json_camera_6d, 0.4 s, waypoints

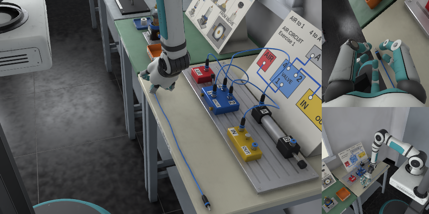R -15 -99 1235, -22 14 96, 22 97 -9, 40, tips 0 -28 146, 27 -8 146, 16 23 146, -17 23 147, -26 -8 146. Base. Camera 771, 0 -77 -64
{"arm": {"position": [-0.015, -0.099, 1.235], "rotation": [0.950, -0.192, 0.247, 0.220, 0.971, -0.091], "gripper": 0.040, "thumb": [0.000, -0.028, 0.146], "index": [0.027, -0.008, 0.146], "middle": [0.016, 0.023, 0.146], "ring": [-0.017, 0.023, 0.147], "little": [-0.026, -0.008, 0.146]}, "base": [0.000, 0.000, 0.000]}

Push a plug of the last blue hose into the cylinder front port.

{"arm": {"position": [-0.028, -0.084, 1.255], "rotation": [0.958, -0.177, 0.224, 0.205, 0.973, -0.107], "gripper": 0.040, "thumb": [0.000, -0.028, 0.146], "index": [0.027, -0.008, 0.146], "middle": [0.016, 0.023, 0.146], "ring": [-0.017, 0.023, 0.147], "little": [-0.026, -0.009, 0.146]}, "base": [0.000, 0.000, 0.000]}
